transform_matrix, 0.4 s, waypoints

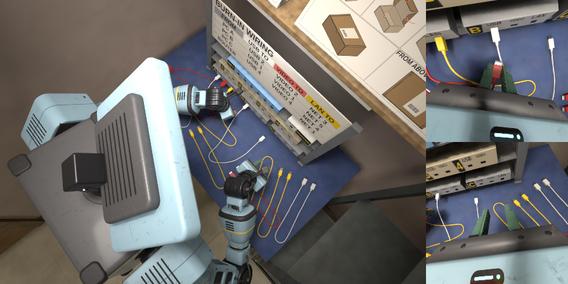R 454 -202 145, 76 -1 -65, 1 -100 2, 33. L 541 71 64, 38 -17 -91, -41 -91 0, 19. Base. Camera 168 -220 1166, 19 21 -96, 76 -65 0
right matrix: 0.654 0.006 0.756 0.454 0.017 -1.000 -0.007 -0.202 0.756 0.017 -0.654 0.145; gripper: 0.033
left matrix: 0.829 -0.406 0.384 0.541 -0.369 -0.914 -0.168 0.071 0.419 -0.002 -0.908 0.064; gripper: 0.019
base: 0.000 0.000 0.000

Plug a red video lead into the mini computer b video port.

right matrix: 0.654 0.007 0.757 0.454 0.017 -1.000 -0.006 -0.203 0.756 0.017 -0.654 0.144
left matrix: 0.904 -0.019 0.428 0.575 -0.019 -1.000 -0.006 0.014 0.428 -0.002 -0.904 0.056; gripper: 0.000
